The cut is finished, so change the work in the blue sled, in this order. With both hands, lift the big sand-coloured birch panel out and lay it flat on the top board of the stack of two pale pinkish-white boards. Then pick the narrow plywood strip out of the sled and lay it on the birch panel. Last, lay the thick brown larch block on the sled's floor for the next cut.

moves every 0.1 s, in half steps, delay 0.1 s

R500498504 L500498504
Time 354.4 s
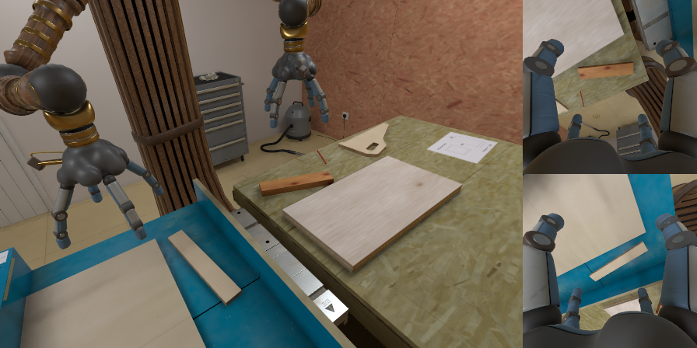C532 R407595370500600500564500577196t500390679i609500679m500609679r391500679e327532437 L520572460500600500436500423196t500610679i610500679m500390679r390500679e540492562

Re499486486
Re487466475
R498496502e483452468
Re482446466
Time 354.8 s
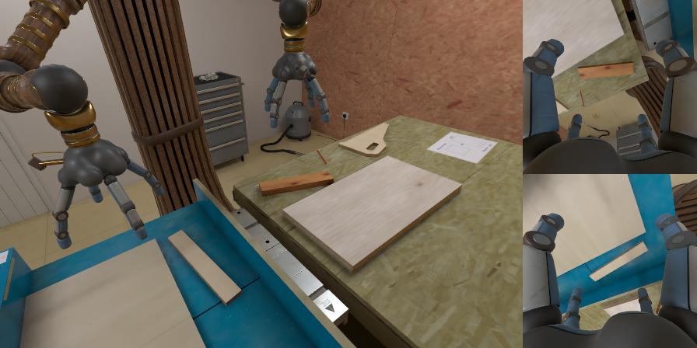C532 R407595370500600500564500577196t500390679i609500679m500609679r391500679e325528435 L520572460500600500436500423196t500610679i610500679m500390679r390500679e540492562

Re486446463
Re488444465
Re492442465
R500496504e494440466
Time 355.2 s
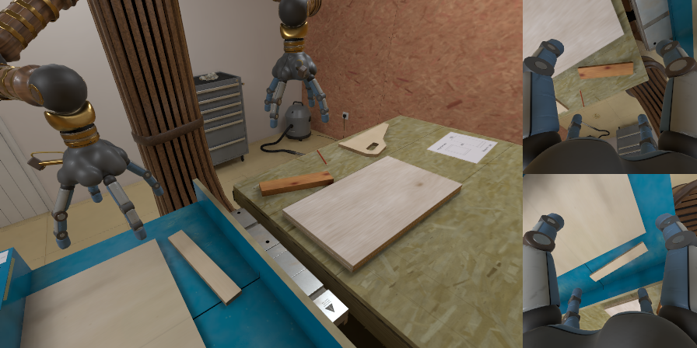C532 R407595370500600500564500577196t500390679i609500679m500609679r391500679e320517429 L520572460500600500436500423196t500610679i610500679m500390679r390500679e540492562

Re498440466
Re503440468
Re505442469
Re509440469
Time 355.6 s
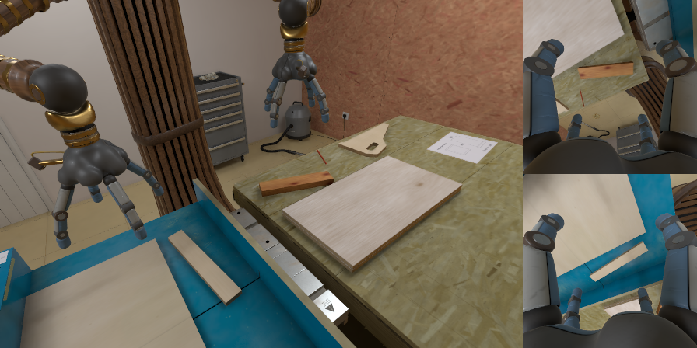C532 R407595370500600500564500577196t500390679i609500679m500609679r391500679e318503422 L520572460500600500436500423196t500610679i610500679m500390679r390500679e540492562

Re513438469
Re513440472
Re521442472
Re523442473
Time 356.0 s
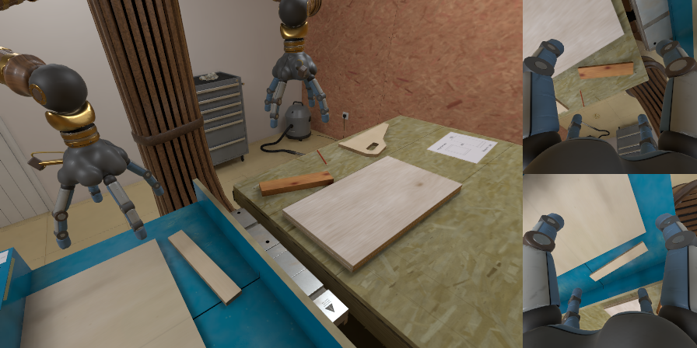C532 R407595370500600500564500577196t500390679i609500679m500609679r391500679e319490416 L520572460500600500436500423196t500610679i610500679m500390679r390500679e540492562

Re526442475
Re528444477
Re530446479
Re538448478 L498498504
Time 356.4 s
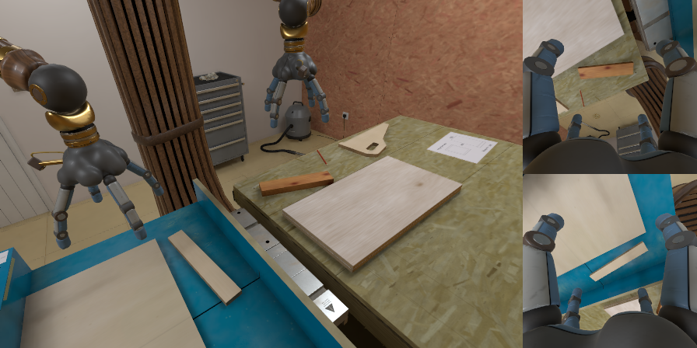C532 R407595370500600500564500577196t500390679i609500679m500609679r391500679e323476411 L520572460500600500436500423196t500610679i610500679m500390679r390500679e540492563

Re534456482
hold
hold
hold
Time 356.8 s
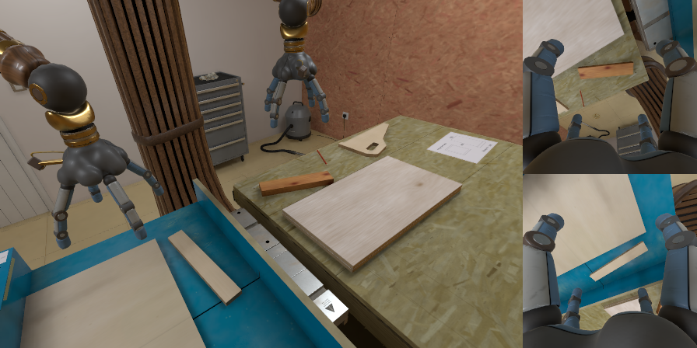C532 R407595370500600500564500577196t500390679i609500679m500609679r391500679e327467408 L520572460500600500436500423196t500610679i610500679m500390679r390500679e540492563

hold
R498502504 L500502504
R498510504e508516497 L500510504e497514492
R500520504e508528497 L500522504e497526492
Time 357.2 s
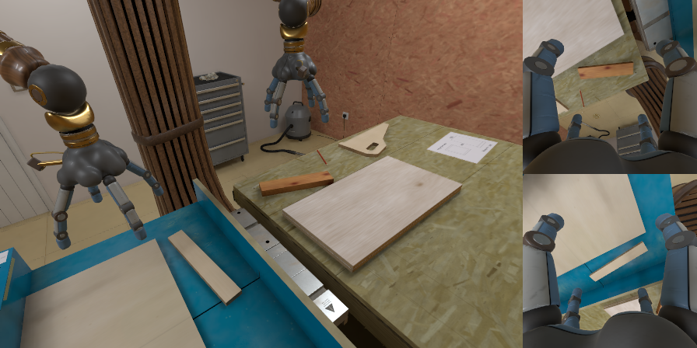C532 R407595370500600500564500577196t500390679i609500679m500609679r391500679e327467408 L520573460500600500436500423196t500610679i610500679m500390679r390500679e540492563

R500532504e508542497 L498534504e497536492
R500540502e508550497 L500542502e495544492
R500552502e510558499 L498552502e495550492
R500552502e510558499 L498552504e495550492
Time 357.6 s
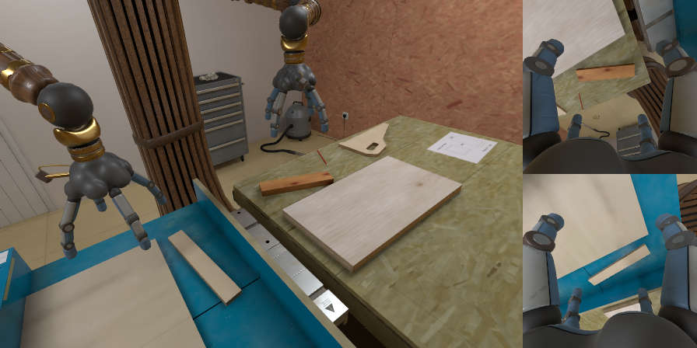C532 R407604370500600500564500577196t500390679i609500679m500609679r391500679e327474408 L520582460500600500436500423196t500610679i610500679m500390679r390500679e540499562

R498548504e508554499 L498548504e495548494
R498538504e506546497 L500540504e497542494
R498538504e508546497 L500540504e497542494
R500540504e508548497 L498542504e497544494
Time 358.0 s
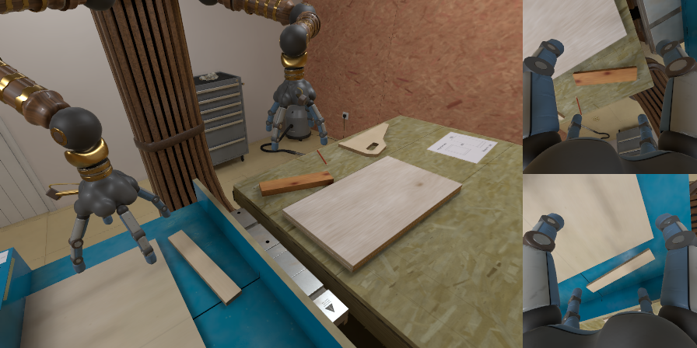C532 R407615370500600500564500577196t500390679i609500679m500609679r391500679e328485408 L520592460500600500436500423196t500610679i610500679m500390679r390500679e539509562

R500540504e508550497 L498542504e495546492
R500538502e508548499 L500540502e495544492
R500536502e508544497 L500536502e497540492
R500538504e508546497 L498538504e497540494
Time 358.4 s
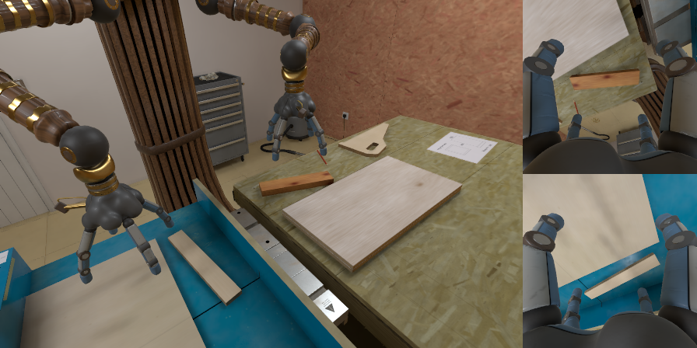C532 R407624370500600500564500577196t500390679i609500679m500609679r391500679e328494408 L520602460500600500436500423196t500610679i610500679m500390679r390500679e539519562

R498538504e506548499 L498540504e497542494
R498538504e506546499 L500538504e497542494
R500538502e508546497 L500540504e497542494
R500538502e508548497 L498540504e497542494
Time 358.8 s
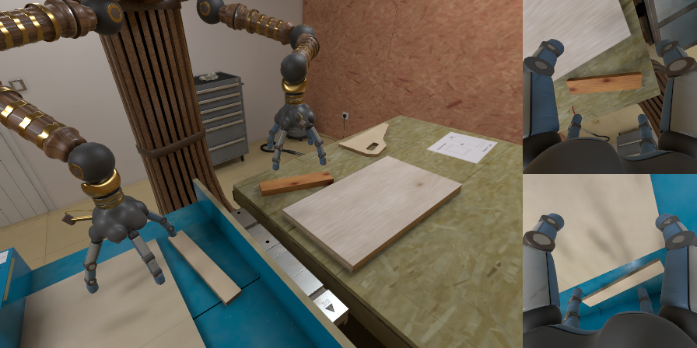C532 R407633370500600500564500577196t500390679i609500679m500609679r391500679e327503408 L520610460500600500436500423196t500610679i610500679m500390679r390500679e539528562

R500534504e506544497 L498534502e497542494
R498522504e504534498 L500522502e497534494
R498508502 L500510504
hold
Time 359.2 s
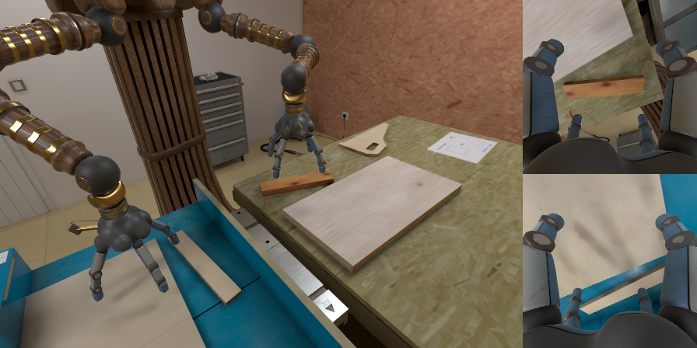C532 R407639370500600500564500577196t500390679i609500679m500609679r391500679e327511408 L520617460500600500436500423196t500610679i610500679m500390679r390500679e539536562

R500500504
hold
hold
hold
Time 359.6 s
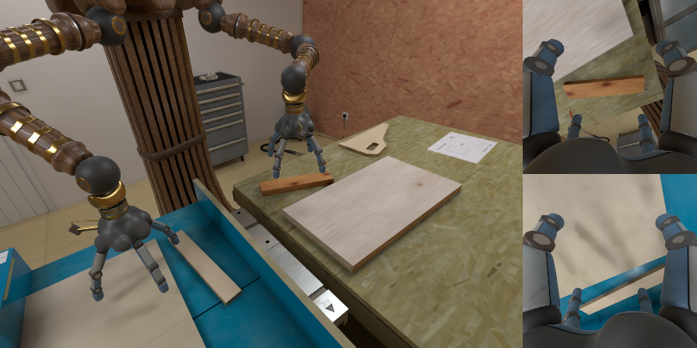C532 R407640370500600500564500577196t500390679i609500679m500609679r391500679e327512408 L520617460500600500436500423196t500610679i610500679m500390679r390500679e540536563

hold
R498496504e506506497 Le499504494
Re506510497
R500496502e504510498 L500496502e499508494
Re504510498 Le499510494
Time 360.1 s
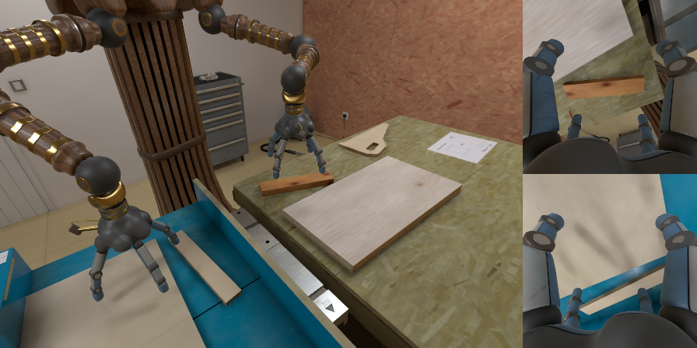C532 R407640370500600500564500577196t500390679i609500679m500609679r391500679e327512408 L520618460500600500436500423196t500610679i610500679m500390679r390500679e540537563

Re502514498 Le501514494
Re500514500 Le501516494
R500496504e500516500 L498498504e501518494
Re500516500 Le501518494
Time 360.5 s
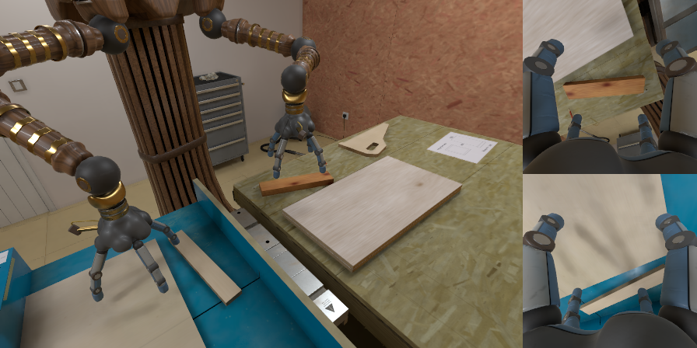C532 R407640370500600500564500577196t500390679i609500679m500609679r391500679e326514408 L520617460500600500436500423196t500610679i610500679m500390679r390500679e541541563

Re500518500 Le501520494
Re500518500 Le501518492
Re500518500 Le501518492
Re500518500 Le501518492
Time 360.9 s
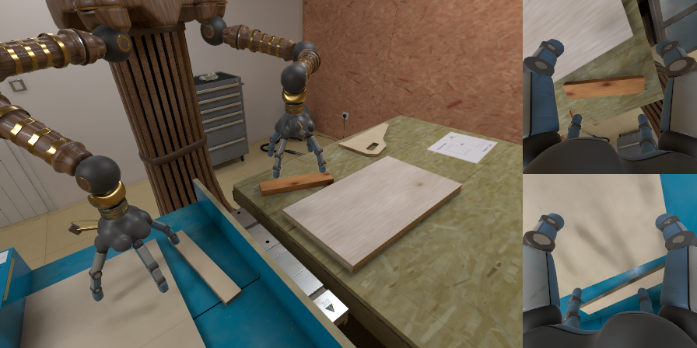C532 R407639370500600500564500577196t500390679i609500679m500609679r391500679e324516409 L520617460500600500436500423196t500610679i610500679m500390679r390500679e542544563

Re500520500 Le501518492
Re500520500 Le501518492
Re500520500 Le501520492
Re500520502 Le501522492
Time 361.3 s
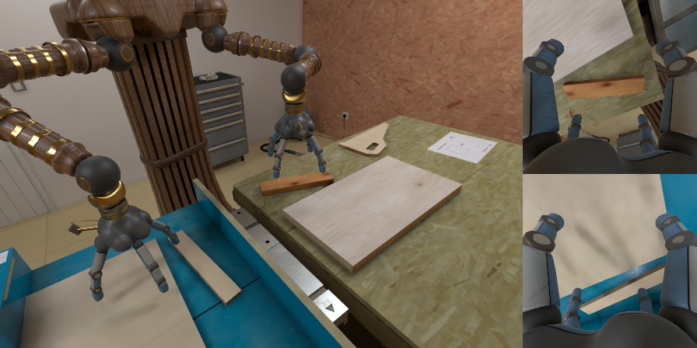C532 R407639370500600500564500577196t500390679i609500679m500609679r391500679e323519409 L520617460500600500436500423196t500610679i610500679m500390679r390500679e543547562

Re500522502 Le501522492
Re500522502 Le501522492
Re500522502 Le499524492
Re502520502 Le499522492
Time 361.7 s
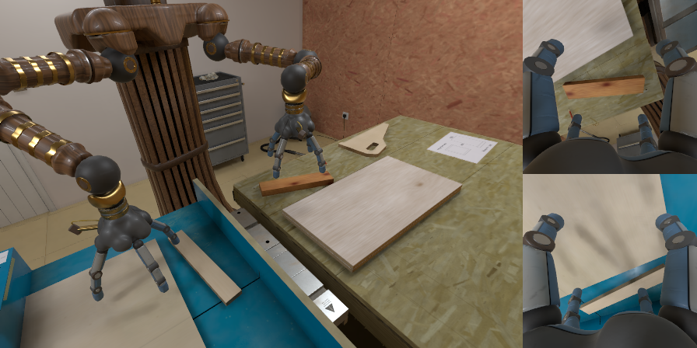C532 R407639370500600500564500577196t500390679i609500679m500609679r391500679e322522410 L520617460500600500436500423196t500610679i610500679m500390679r390500679e543552562

Re502520502 Le499520492
Re504518502 Le499516492
R498500502 L500500502
Re504516498 Le497510492
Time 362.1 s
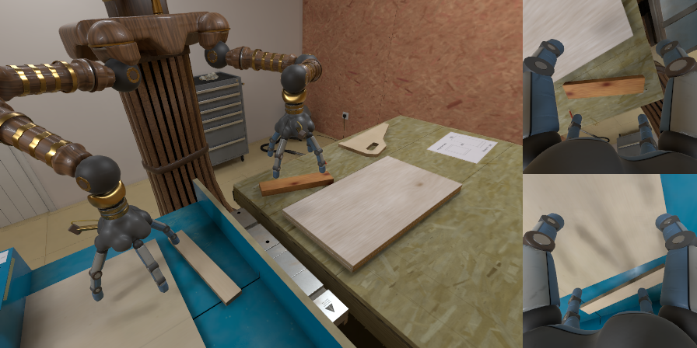C532 R407639370500600500564500577196t500390679i609500679m500609679r391500679e321525412 L520617460500600500436500423196t500610679i610500679m500390679r390500679e544556562

Re504514498 Le497512494
R500500504
Re506508497 Le497504494
hold
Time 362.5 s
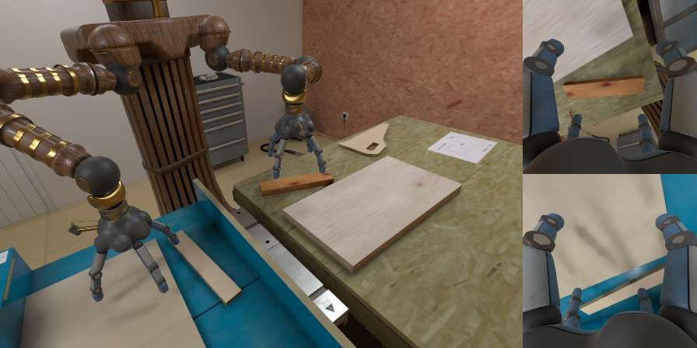C532 R407640370500600500564500577196t500390679i609500679m500609679r391500679e320527412 L520617460500600500436500423196t500610679i610500679m500390679r390500679e544557561

hold
hold
hold
R498498504 L496490500
R495498507 L487480495498498502500t500497500i497500500m500503500r503500500
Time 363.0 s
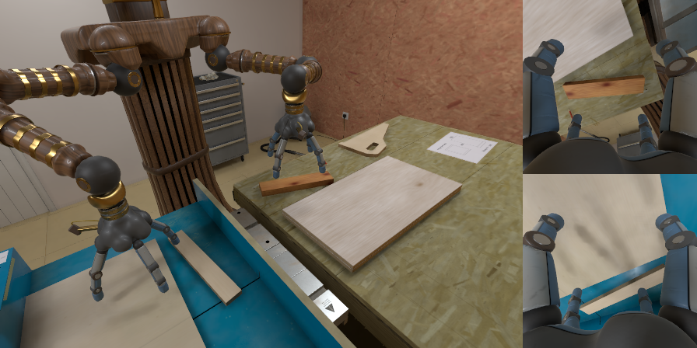C532 R407640370500600500564500577196t500390679i609500679m500609679r391500679e320527412 L520617460500600500436500423196t500610679i610500679m500390679r390500679e544558561

R487498513500498500500 L472476483498496504500t500492500i491500500m500509500r509500500
R480500518500494500500 L454476469497494506500t500488500i488500500m500512500r512500500
R472500525500494500500 L435482453497492508500t500490500i489500500m500511500r511500500
R469500529500494500500e477494512 L424494442495490511500t500492500i489500500m500511500r511500500
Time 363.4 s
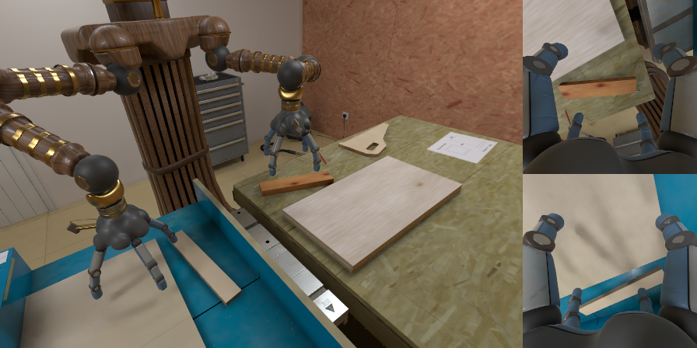C532 R405640372500600500563500578196t500390679i609500679m500609679r391500679e317527413 L514613455497600499438497421183t500601679i601500679m500399679r399500679e542556557

R467500530500492500500e473492515 L417500438495490513500t500495500i496500500m500504500r504500500
R467500532500492500500e473496515 L417500438493490515500t500495500i496500500m500504500r504500500
R465500534500492500500e473498515 L417498438493490513500t500503501i495500501m500505501r505500501
R465502534500492500500e475498515 L417500440493488513500t500493502i479500501m500521501r521500501
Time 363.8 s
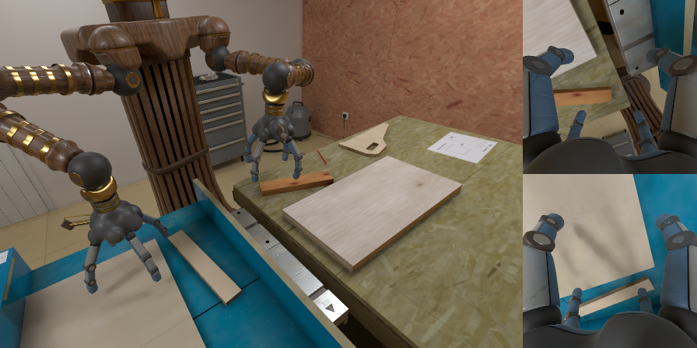C532 R397640378500600500558500581196t500390679i609500679m500609679r391500679e311525417 L496612441488599496445490417165t500592679i592500679m500408679r408500679e535558544

R465500532500492500500e477498514 L417500440493488513500t500498500i499500500m500501500r501500500
R465500532500492500500e474498517 L419500438493490513500t500494499i495500500m500505500r505500500
R465500532500492500500e476500517 L417498438493490513500t500501499i510500499m500490499r490500499
R465502532500492500500e474496519 L417498440493488513500t500501499i506500499m500494499r494500499
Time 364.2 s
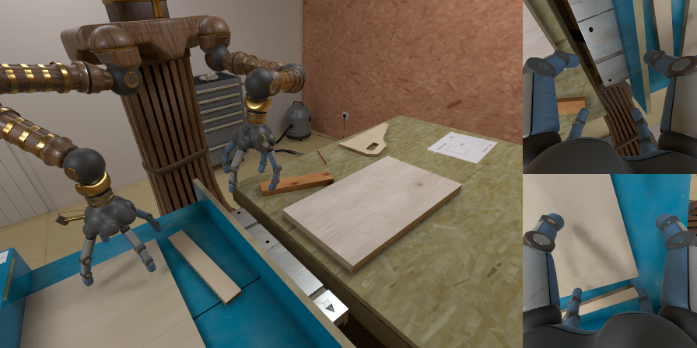C532 R390641385500600500553500585196t500390679i609500679m500609679r391500679e304523422 L478612427479597491453482413153t500589680i584500680m500416680r416500680e525560532

R465502532500494500500 L417500440493488513500
R467500532502494500500 L417500438493490513500
R467500532502492500500 L417500438493490513500
R465500532500492500500 L417500438493488513500
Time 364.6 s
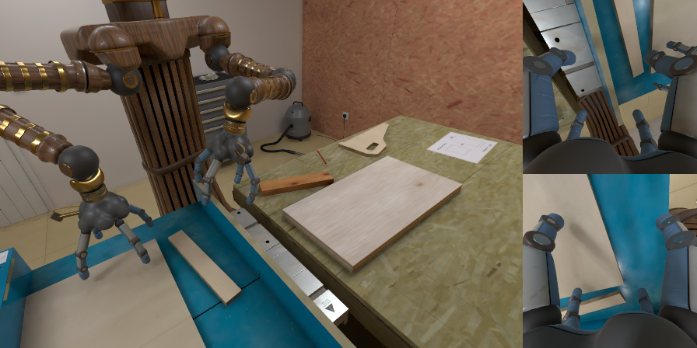C532 R382642391500600500548500588196t500390679i609500679m500609679r391500679e297521427 L459612413471595486463475410159t500590679i589500679m500411679r411500679e513562521

R465500532500492500500 L417504440493488513500
R465500534500492500500e476492523 L419510440491490513500
R467500532500492500500 L421524440491490511500
R469500529500494502500 L422538442493488511500
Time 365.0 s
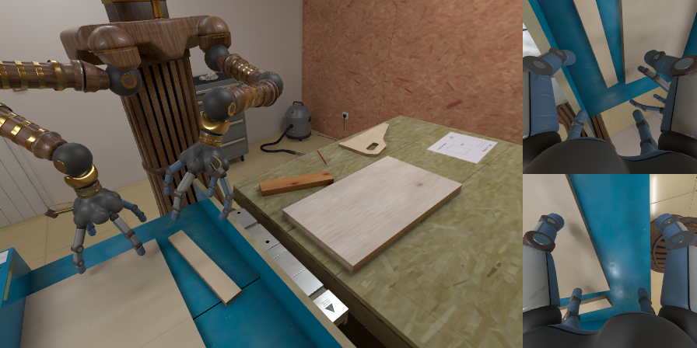C532 R375642398501600500543500590196t500390679i609500679m500609679r391500679e291520433 L441614399463591480473469409160t500590679i589500679m500411679r411500679e500563511

R469502529500494502500 L424546444493488513500
R469500529500492500500 L426550445493490511500
R467500532500492500500 L428552447493490511500
R467500530500494500500e480494524 L433550453493490511500
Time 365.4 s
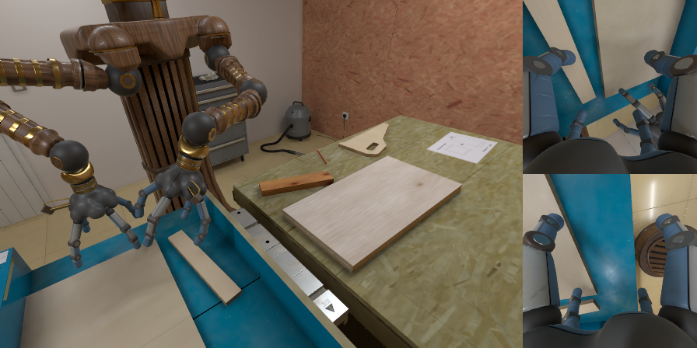C532 R368643404500600500538500593196t500390679i609500679m500609679r391500679e285518439 L424623385457587475483465408160t500590679i589500679m500411679r411500679e484567504

R473500527500494500500e484494520 L450544465493492507500
R478498522e490496515 L469536477494494505500
R488498515502498500500 L487522491
R495500509 L498510500
